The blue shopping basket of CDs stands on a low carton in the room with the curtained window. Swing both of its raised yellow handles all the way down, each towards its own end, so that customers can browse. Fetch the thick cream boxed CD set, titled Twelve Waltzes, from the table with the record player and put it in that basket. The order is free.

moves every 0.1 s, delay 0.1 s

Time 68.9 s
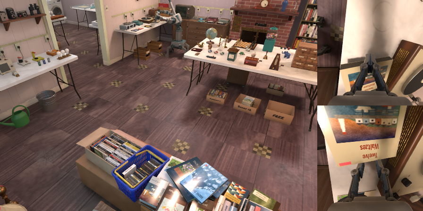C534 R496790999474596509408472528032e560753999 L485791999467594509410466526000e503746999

R523472487498505500500 L518472500501507499500
R521475488499504500500 L517476501501507499500
R516482490499503500500 L514482502501505500500
R510488492 L509488503501503500500
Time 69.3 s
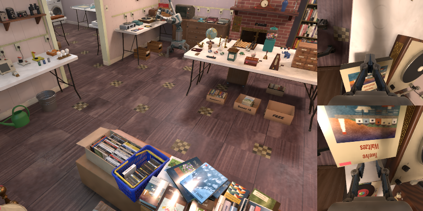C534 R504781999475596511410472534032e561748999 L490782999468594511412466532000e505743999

R504494494498500501500
L504497504
hold
hold
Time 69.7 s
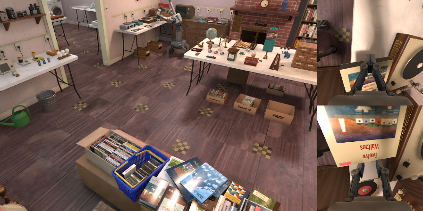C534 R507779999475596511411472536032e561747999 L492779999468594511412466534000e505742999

R501498495 B500502500
B498506499
L503498504 B496513497
B494520496
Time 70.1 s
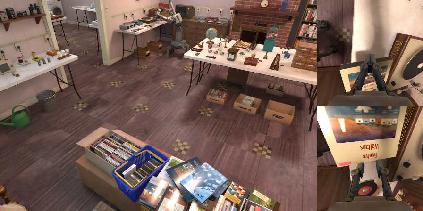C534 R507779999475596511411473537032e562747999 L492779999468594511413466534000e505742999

B492527495
B490533494
B488539493
B487544492
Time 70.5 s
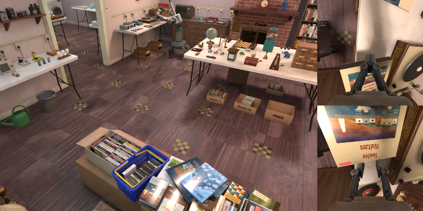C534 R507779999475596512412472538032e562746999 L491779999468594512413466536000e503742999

B485549491
B484554490
B483558489
B482561489
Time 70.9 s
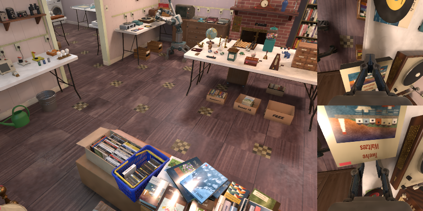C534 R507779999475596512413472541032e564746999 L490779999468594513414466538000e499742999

B480564489
B480567488
B480568487
B480569487
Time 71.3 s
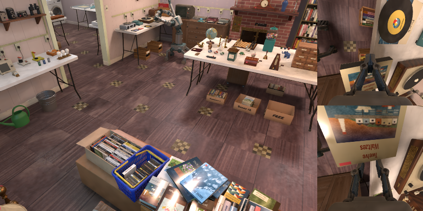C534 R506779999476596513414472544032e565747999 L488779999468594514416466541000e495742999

B479569488
B479569488
B480568488
B481566488
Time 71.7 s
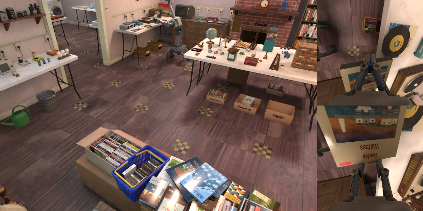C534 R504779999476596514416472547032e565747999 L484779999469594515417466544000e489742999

B481563488
B482560489
B483556490
B485552491
